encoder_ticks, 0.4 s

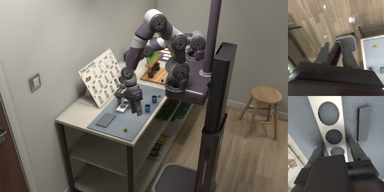R joints -19 90 11 50 0 29 109, 505 -35 826, 0 0 -100, -100 0 0, 74. L joints 47 7 26 124 -27 33 -143, 192 412 1159, -25 9 -96, 84 -47 -27, 40. Torso joints 912. Base. Camera -362 1557 2112, 34 -76 -56, -91 -41 0
1832,3073,2172,2619,2046,2375,3292,74,2585,2123,2340,3455,1742,2425,426,40,912,0,0,2048

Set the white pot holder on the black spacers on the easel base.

1832,3069,2176,2623,2046,2366,3287,34,2584,2123,2340,3455,1742,2425,427,40,912,0,0,2048
